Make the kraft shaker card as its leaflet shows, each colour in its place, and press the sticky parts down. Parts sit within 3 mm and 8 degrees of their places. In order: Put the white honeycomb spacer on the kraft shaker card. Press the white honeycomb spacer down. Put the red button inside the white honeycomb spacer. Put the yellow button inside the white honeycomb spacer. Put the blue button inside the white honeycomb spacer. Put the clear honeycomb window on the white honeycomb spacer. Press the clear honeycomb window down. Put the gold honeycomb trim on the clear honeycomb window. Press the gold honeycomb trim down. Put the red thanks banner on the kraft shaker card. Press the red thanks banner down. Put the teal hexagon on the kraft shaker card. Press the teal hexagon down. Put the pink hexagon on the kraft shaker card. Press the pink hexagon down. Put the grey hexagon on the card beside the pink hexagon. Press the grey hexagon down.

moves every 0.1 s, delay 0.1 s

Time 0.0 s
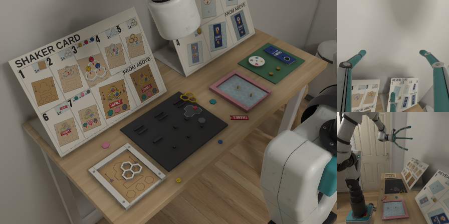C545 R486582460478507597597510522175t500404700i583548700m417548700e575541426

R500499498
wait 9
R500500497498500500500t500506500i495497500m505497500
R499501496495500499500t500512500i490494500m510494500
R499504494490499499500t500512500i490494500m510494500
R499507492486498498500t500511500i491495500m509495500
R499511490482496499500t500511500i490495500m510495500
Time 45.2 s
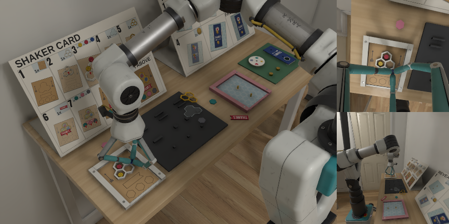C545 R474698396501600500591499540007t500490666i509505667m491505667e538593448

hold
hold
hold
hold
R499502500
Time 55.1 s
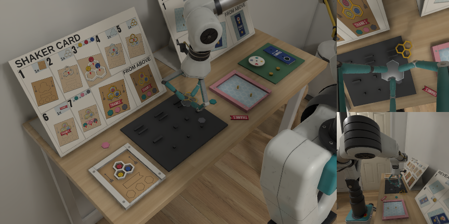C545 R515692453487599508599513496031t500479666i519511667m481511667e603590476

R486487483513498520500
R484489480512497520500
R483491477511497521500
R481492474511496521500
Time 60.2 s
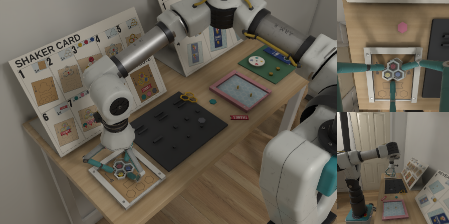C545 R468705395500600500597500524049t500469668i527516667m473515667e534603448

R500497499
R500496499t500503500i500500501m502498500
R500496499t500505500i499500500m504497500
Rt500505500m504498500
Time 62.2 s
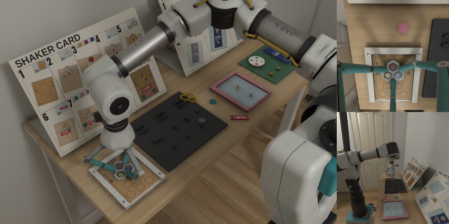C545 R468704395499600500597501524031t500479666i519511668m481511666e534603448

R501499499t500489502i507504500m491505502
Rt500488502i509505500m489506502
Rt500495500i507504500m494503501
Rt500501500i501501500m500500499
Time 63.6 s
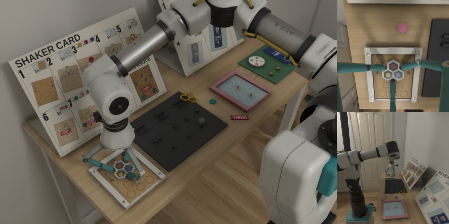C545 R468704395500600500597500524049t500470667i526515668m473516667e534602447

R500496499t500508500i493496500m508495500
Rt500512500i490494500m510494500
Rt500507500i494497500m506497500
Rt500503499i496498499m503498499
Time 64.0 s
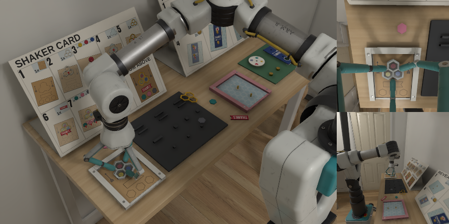C545 R468703395499600500597501524032t500478667i520511668m480511667e534601447

Rt500502500i498499500m502499500
Rt500501500i499499500m501500500
Rt500503499i497498498m503498499
Rt500500501i500499500m500500501
Rt500502499i497498499m502499499
Rt500501501i499500501m501499501
Rt500502499i498499499m502499499
R500500498t500500501i501500501m501500501
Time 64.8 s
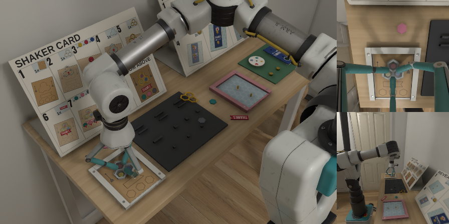C545 R468703395500600500597500524019t500484667i513508667m486508667e534601447

R500502498
R500505498m500500501
R500507499
R500508499
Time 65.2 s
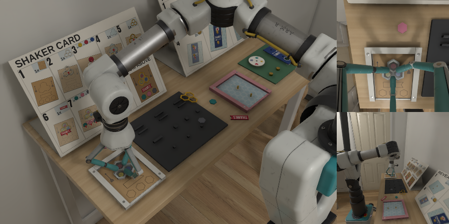C545 R468704395499600500597501524019t500484667i514507667m486508668e534602447

hold
hold
hold
R501499500t500498502i500501501m499500501
R501490500
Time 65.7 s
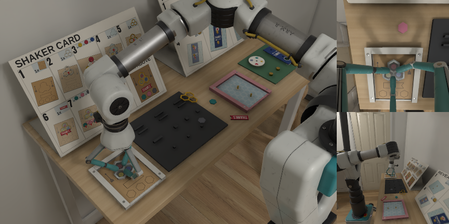C545 R468705395499600500597501524018t500485666i514508667m487508667e534602447

R502480501501499506500t500498503
R503471502501498514500t500496501i502501500m497502500
R505470504502497520500t500493500i507503500m493504500
R507474505502497523500t500494499i506503500
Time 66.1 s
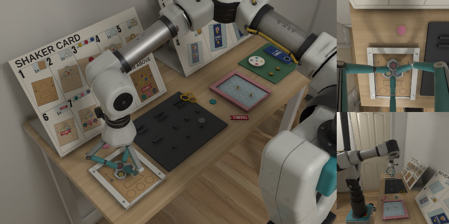C545 R468700396494600500597506525022t500482669i514509668m485508668e537598449

R509477509503497524500
R512478512504496525500
R516479516505496525500
R520482520507495524500
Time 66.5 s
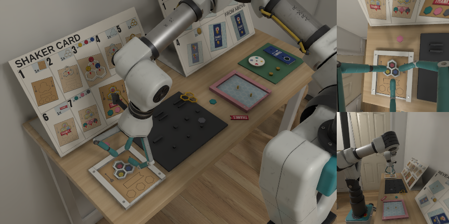C545 R469692399467594503591531529035t500476668i520512668m479512668e549588456

R524486525509495523500
R526489530512495522500
R530493535515495521500
R533495539519495519500e536502519
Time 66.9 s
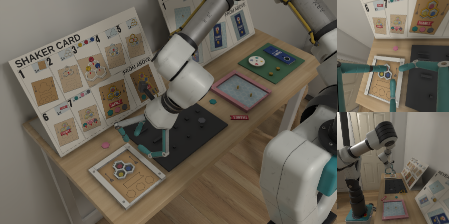C545 R474686408443581509578551538035t500476668i520512668m479512668e563582461

R537497545523495514500e534499515
R539497548525495509500e534495511
R542498552525496501500e537485506
R543498553523496494500
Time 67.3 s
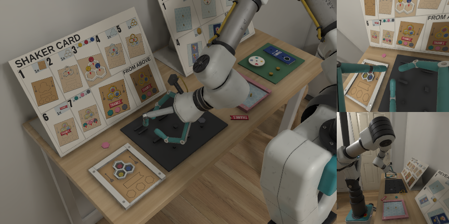C545 R485684423428566522565553554035t500476668i520512668m479512668e575581467

R543498555519495485500e557479502
R542499553514495479500e567487505
R539500550506494475500e574494505
R535501545500493474500e571502505
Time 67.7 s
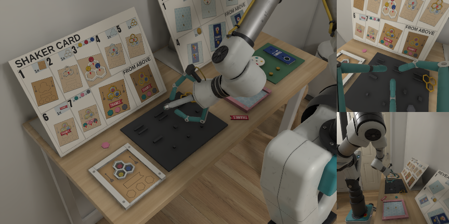C545 R500684442435568533567531568035t500476668i520512668m479512668e592575468

R530502539494493476500e565513506
R526504535490492478500e557527510
R522507531486492480500e548541514
R520508528484492481500e538548516
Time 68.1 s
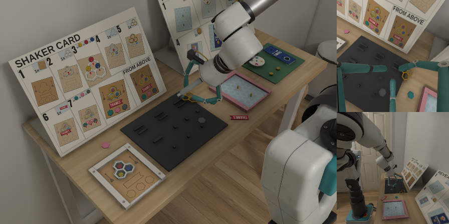C545 R513687456454585527568514572035t500476668i520512668m479512668e614578470

R517509522482493482500e526552517
R514509518482493484500e514549515
R512510515482494486500e505541512
R512512514482494488500e501532509
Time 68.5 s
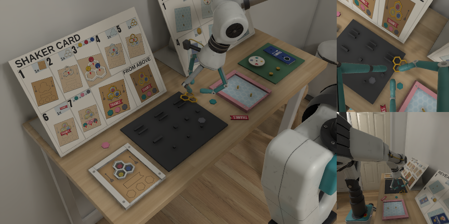C545 R520690464472596506565514575035t500476668i520512668m479512668e623593475

R510512512485495492500e503522506
R508510510489497496500e505518504
R506506505e506512502
R503503502e505507501
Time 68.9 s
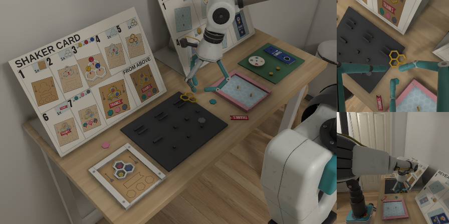C545 R524695467482598488562521575035t500476668i520512668m479512668e623601477

Re502502500
hold
hold
hold
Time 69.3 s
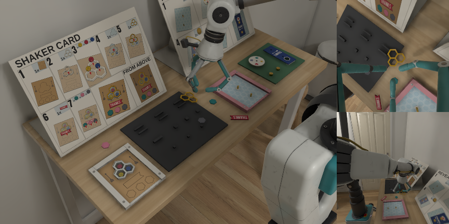C545 R525696468483597485562522575035t500476668i520512668m479512668e624603478

R500498498
R497500499501496501500t500495500i505503500m496503500
R493503501502491501500t500493500i506504500m495503500
R488506502503482503500t500495500
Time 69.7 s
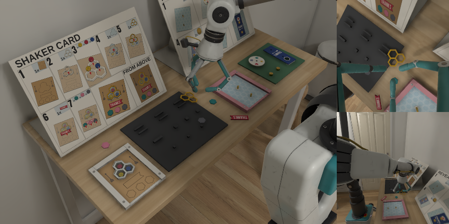C545 R525696468483597486562522576038t500475668i522512668m478513668e623603478

R483509504505471504500i502501500m498501500
R482513504506465505500
R484517502506465505500
R488518499505473504500e487512504
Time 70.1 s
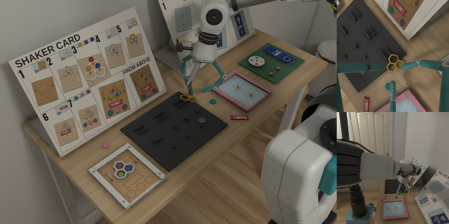C545 R520699469483597485538520590048t500470668i526515668m474515668e619605479

R493517498e493507502
R496512497
R498508497
R499506497
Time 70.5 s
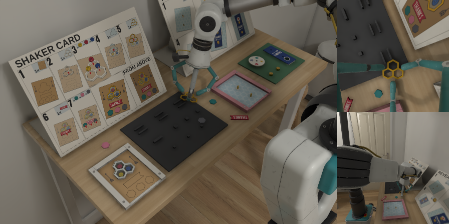C545 R517704469483597485515517597048t500470668i526515668m474515668e615608480

hold
Rt500505500i496498500m504498500
hold
Rt500505500i496497500m505497500
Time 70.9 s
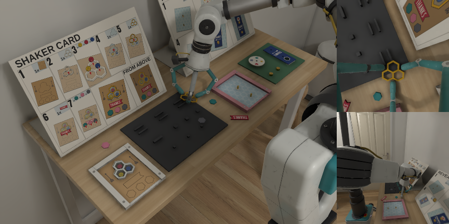C545 R517706469483597485515517597046t500471668i526515668m475515668e614608480

Rt500505500i495497500m504497500
Rt500505500m504497500
Rt500505500i495498500m505497500
Rt500502498i497498498m503498498
